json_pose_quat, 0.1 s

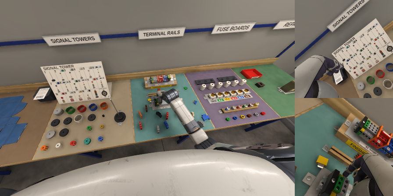R 538 -163 53, -2 7 -100, 100 3 -1, 36, tips 15 12 125, 15 81 125, 6 45 63, -10 43 56, -22 42 51. L 378 506 522, 0 0 -100, -100 0 0, 96, tips 15 12 123, 21 -106 124, 4 -106 125, -13 -107 122, -28 -104 102. Base. Head -9 54. Camera 122 -11 703, 58 -9 -81, -15 -99 0
{"right": {"position": [0.538, -0.163, 0.053], "rotation": [0.031, -0.697, -0.716, -0.020], "gripper": 0.036, "thumb": [0.015, 0.012, 0.125], "index": [0.015, 0.081, 0.125], "middle": [0.006, 0.045, 0.063], "ring": [-0.010, 0.043, 0.056], "little": [-0.022, 0.042, 0.051]}, "left": {"position": [0.378, 0.506, 0.522], "rotation": [0.000, -0.707, 0.707, 0.000], "gripper": 0.096, "thumb": [0.015, 0.012, 0.123], "index": [0.021, -0.106, 0.124], "middle": [0.004, -0.106, 0.125], "ring": [-0.013, -0.107, 0.122], "little": [-0.028, -0.104, 0.102]}, "base": [0.000, 0.000, 0.000], "head": [-0.149, 0.950]}

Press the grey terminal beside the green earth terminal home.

{"right": {"gripper": 0.039, "thumb": [0.015, 0.009, 0.125], "index": [0.015, 0.084, 0.125], "middle": [0.006, 0.043, 0.071], "ring": [-0.010, 0.041, 0.061], "little": [-0.021, 0.040, 0.056]}, "head": [-0.146, 0.950]}
